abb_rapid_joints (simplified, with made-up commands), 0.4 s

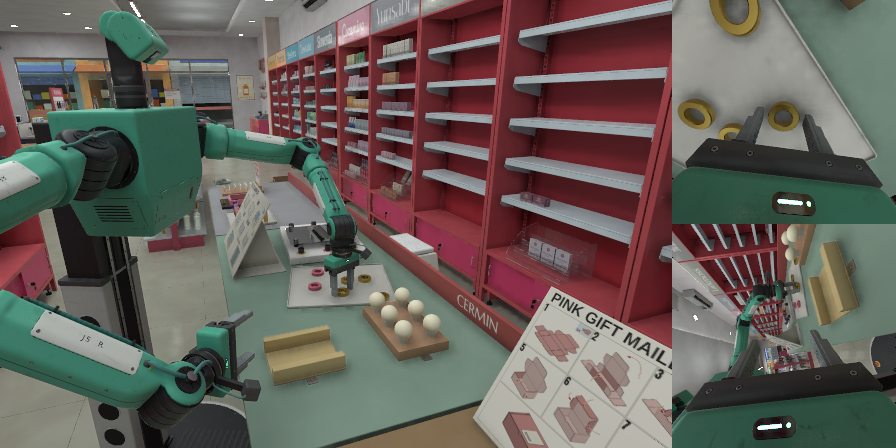R joints 56 86 -100 105 3 56 -47, 413 -351 182, 22 96 -16, 0 -16 -99, 74. L joints 78 33 -113 93 76 -61 23, 559 169 21, 0 0 -100, -67 -74 0, 58. Torso joints 754. Base. Camera 646 -1005 618, -8 95 -30, 100 8 -2
T_ROB_R: MoveAbsJ [56.0,86.1,-99.7,104.5,3.2,56.2,-46.5], v10, fine, tool0;
T_ROB_R: g_MoveTo 74.2;
T_ROB_L: MoveAbsJ [77.9,33.4,-113.4,93.3,76.4,-61.1,23.4], v10, fine, tool0;
T_ROB_L: g_MoveTo 58.1;
Set_torso [754.2];
Set_base [0.0,0.0,0.0];

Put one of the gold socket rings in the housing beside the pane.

T_ROB_L: MoveAbsJ [77.6,33.3,-113.4,93.0,76.3,-60.9,23.3], v10, fine, tool0;
T_ROB_L: g_MoveTo 18.1;
Set_base [-0.1,0.1,0.0];
